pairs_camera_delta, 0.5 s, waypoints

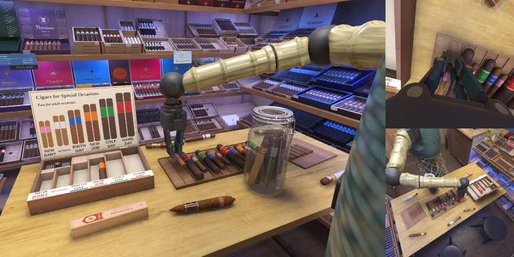R -67 77 849, -1 93 36, 91 -14 39, 16. Base. Camera 1189, 1 -93 -36

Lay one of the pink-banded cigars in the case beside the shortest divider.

position x=-89 y=-26 z=-45 rotation rx=+4.3 ry=-0.3 rz=+1.7 grip=-4 | base forward=+0 left=+0 turn_left=+0.0
